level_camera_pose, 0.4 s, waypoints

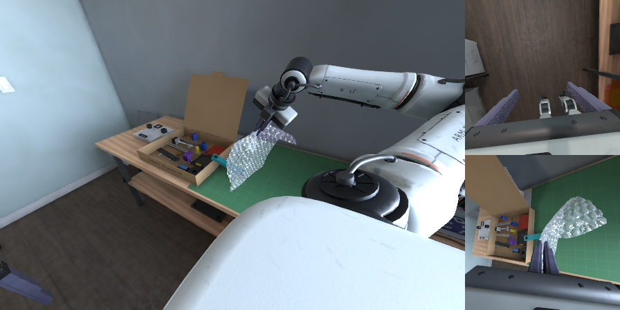R 98 263 547, -20 82 54, 69 51 -51, 4. L -402 399 33, 0 100 0, 50 0 87, 128. Base. Head -60 34. Camera 591, 0 57 82, 100 0 0
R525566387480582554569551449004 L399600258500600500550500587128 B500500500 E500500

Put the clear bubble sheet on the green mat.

R546566386512586550579522443000 L400600258 E501500
